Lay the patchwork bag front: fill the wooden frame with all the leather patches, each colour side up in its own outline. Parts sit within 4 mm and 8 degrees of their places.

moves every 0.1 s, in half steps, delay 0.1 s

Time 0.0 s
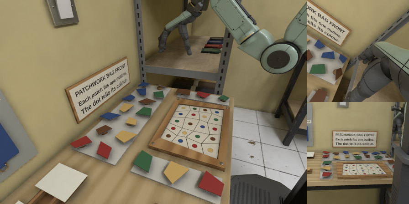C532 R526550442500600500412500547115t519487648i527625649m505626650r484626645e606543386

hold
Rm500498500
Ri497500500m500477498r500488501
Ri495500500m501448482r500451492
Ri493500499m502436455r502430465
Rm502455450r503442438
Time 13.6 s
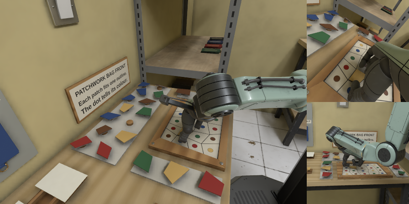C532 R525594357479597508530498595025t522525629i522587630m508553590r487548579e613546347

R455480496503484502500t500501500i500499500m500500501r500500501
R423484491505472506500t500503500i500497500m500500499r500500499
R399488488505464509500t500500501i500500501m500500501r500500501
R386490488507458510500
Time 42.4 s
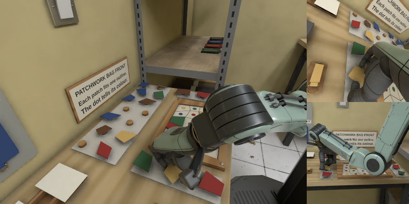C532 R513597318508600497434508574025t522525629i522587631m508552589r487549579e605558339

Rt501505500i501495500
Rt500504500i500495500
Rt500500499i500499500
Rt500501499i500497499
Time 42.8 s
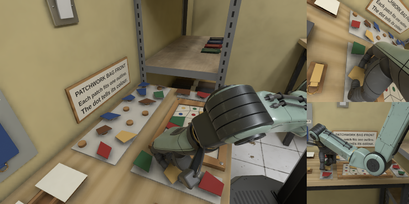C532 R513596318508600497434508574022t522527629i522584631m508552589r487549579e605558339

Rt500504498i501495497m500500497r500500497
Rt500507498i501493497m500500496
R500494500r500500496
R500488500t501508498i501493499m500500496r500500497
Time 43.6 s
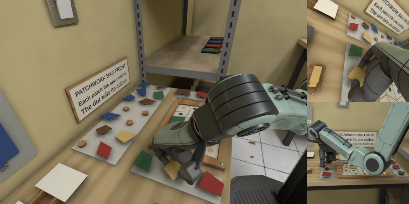C532 R513591319508600497433508574021t522527630i523583630m508552580r487549572e605557339

R541486529500480500500m500500496r500501497
R562492540500470500500
R575500547500464500500m500501498r500501497
R581506552500462500500
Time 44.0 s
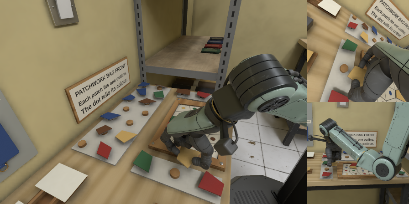C532 R526589327508600499419508558021t523528630i523583630m508553577r487550569e620562347

R578512550500464500500
R568516542500468500500
R548520529501478498500
R529522518501488498500
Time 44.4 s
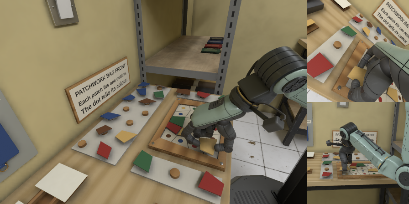C532 R540592336509600501408508538021t523528630i523583630m508553576r487551568e640563356

R512516507
hold
R500500500500500500500
hold
hold
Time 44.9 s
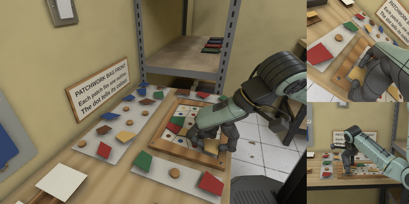C532 R542594337509600501407508536021t523528630i523583630m508553576r487551568e643563357

R500504500499500502500
R500508500496500505500
R500508500494498505500
R500508500494498505500
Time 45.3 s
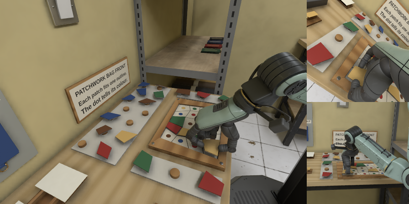C532 R542595337506600498406507535021t523528630i523583630m508553576r487551568e645562358

R497506500498500503500
R498506499
hold
hold
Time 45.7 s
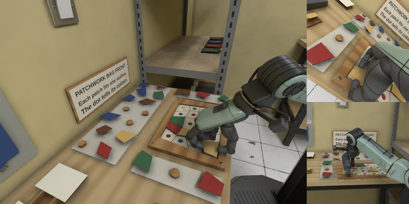C532 R541597337505600497406506535021t523528630i523583630m508553576r487551568e646562358

R502500501
hold
Rt500506497i501495499m500501499r500501500
Rt500502499i500498500m500501500
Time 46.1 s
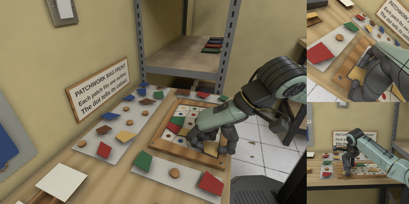C532 R541597337505600497406506535022t523528630i523583630m508554576r487551568e647562358

Rt500499500i499500500m500499500r500499500
Ri500500499m500499501r500499500
Rt500499500i500501500
Rt500498500
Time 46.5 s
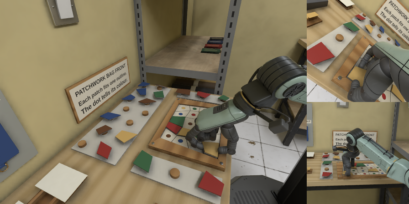C532 R541597337505600497406506535023t522526630i523584630m508553577r487550568e647562358

Rt500496500i500504500
Rt499495501i499506500m500500503r500499503
Rt499497500m500500507r500499506
Rm500499509r500498508
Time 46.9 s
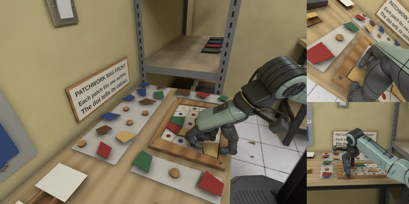C532 R541597337505600497406506535030t522522630i522589631m508553580r487549571e647562358

Rt500500499m500500507r500499507
R500496500m500500505r500500505
R500490500t500501499m500500503r500500503
R500486500m500500502r500500502
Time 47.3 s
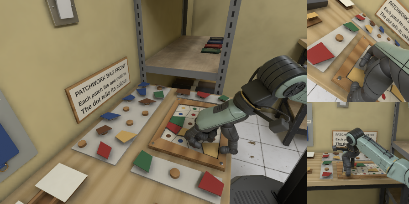C532 R541596337505600497406506535030t522522629i522590631m508552588r487549578e646562358

R498482499
R497476488503502500500m500500501
R494474472506506499500
R486480449510510500500
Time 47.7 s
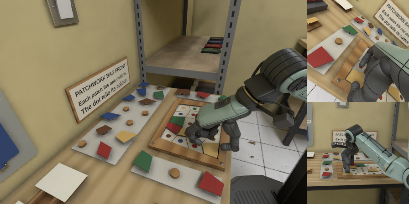C532 R540590333505600500408504538030t522523629i522590631m508552590r487548579e642563357

R482488428513514500500
R480494414516518499500
R478498407518520499500
R482508425514516498500
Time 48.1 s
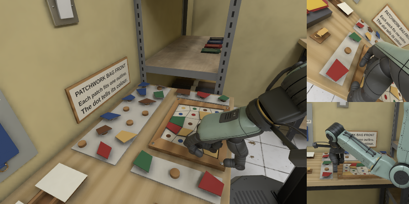C532 R537589317505599511413499549030t522523629i522590631m508552590r487548579e626562348

R488518453508510499500
R495516481504504498500
R499506494
hold
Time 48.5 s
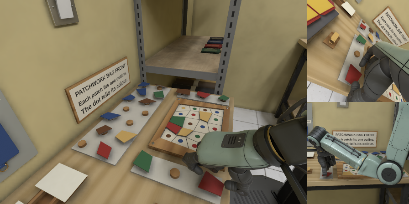C532 R535592310507599515415498553030t522523629i522590631m508552590r487548579e621561343

hold
R500508500
R500514500
R502514501
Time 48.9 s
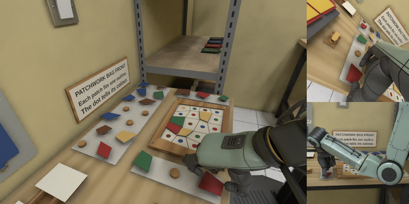C532 R535593310507599515415498553030t522523629i522590631m508552590r487548579e622562343

R502512501
R500510500
R500506500t500501500i500498500
Rt501505500i501495500
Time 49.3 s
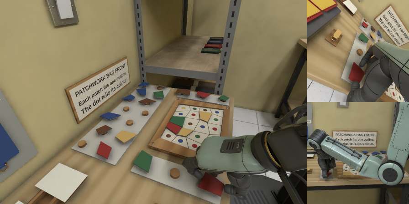C532 R535596310507599515415498553029t522523629i522590631m508552590r487548579e622562343

hold
R500500500i501496500
Rt500501499i500498499
Rt500504499i500495498m500500497r500500498
Rt500507498i501493497m500499496r500500496
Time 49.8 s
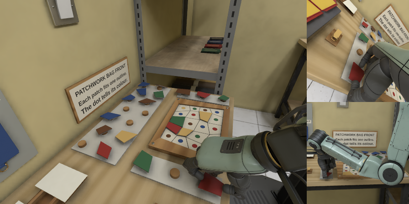C532 R535595310507599515415498553026t522525629i522587631m508552590r487548579e622562344

hold
Rt500508498i501492498m500500496r500500496
R500496500m500500496r500500497
R500492500m500500496r500500497
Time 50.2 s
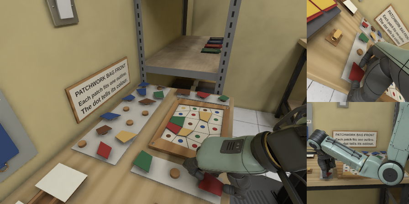C532 R535595310507599515415498553025t522525629i522587631m508552583r487549574e622562343

R500486500m500500496r500501497
R500482503500498500500
R500482510500492500500m500500496r500501497
R500486523500484500500
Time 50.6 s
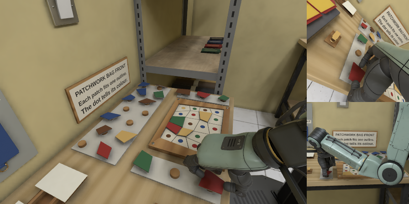C532 R535592311507599515414498552025t522525629i522587631m508552580r487549571e622562344

R502490547500466500500m500501498r500501498
R503492565500452500500
R504494574500448500500m500502499r500502498
R505496572500448500500
